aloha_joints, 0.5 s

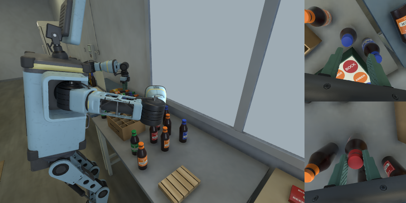R joints 90 47 -87 103 83 -89 55, 446 -240 927, -10 -1 -99, -1 100 -1, 29. L joints 100 44 -87 85 85 -95 -8, 529 298 995, -6 7 -100, 76 65 1, 47. Torso joints 486. Base. Camera -25 -883 1444, 54 73 -42, 80 -60 -3
[1.746, 0.770, -1.516, 1.488, 1.492, -1.650, -0.146, 0.43, 1.578, 0.816, -1.517, 1.792, 1.448, -1.548, 0.966, 0.26, 0.486, 0.000, 0.000, 0.000]

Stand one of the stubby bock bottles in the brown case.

[1.742, 0.769, -1.518, 1.485, 1.491, -1.647, -0.148, 0.43, 1.716, 0.773, -1.451, 1.870, 1.588, -1.689, 1.087, 0.00, 0.487, 0.000, 0.000, 0.000]
